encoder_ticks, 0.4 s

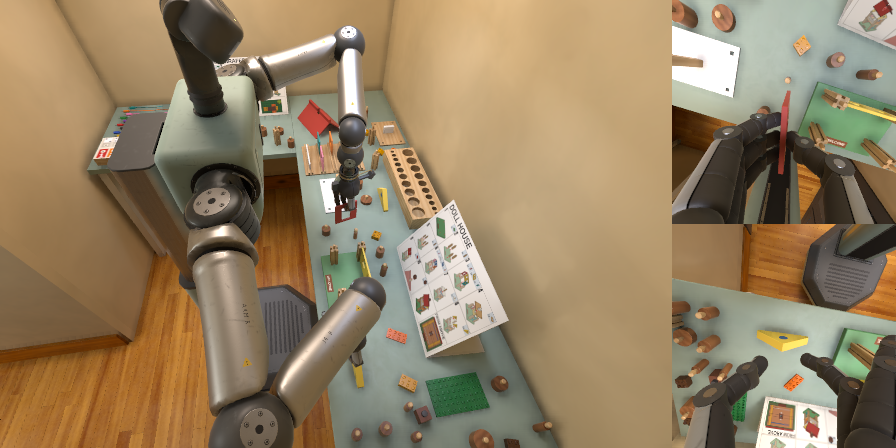R joints 98 86 -117 137 -76 -13 34, 300 -374 187, -1 1 -100, -26 97 1, 37, tips 0 -28 145, 23 102 130, 0 27 147, -23 103 129. L joints 104 19 -114 125 -71 0 -64, 376 85 224, 0 7 -100, 22 -97 -7, 0, tips 0 9 144, 23 -9 146, 0 -9 146, -23 -8 147. Torso joints 843. Base. Camera 209 -639 1035, 11 62 -78, 99 -16 2
3161,3030,714,3604,1183,1896,2430,37,0,-28,145,23,102,130,0,27,147,-23,103,129,3229,2266,751,3475,1242,2052,1321,0,0,9,144,23,-9,146,0,-9,146,-23,-8,147,843,0,0,2048

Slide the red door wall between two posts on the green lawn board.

3161,3029,714,3605,1183,1896,2432,37,0,-28,145,23,103,129,0,27,147,-23,103,129,3247,2112,755,3394,1278,2099,1283,0,0,-16,130,23,4,140,0,5,140,-23,6,140,843,0,0,2048
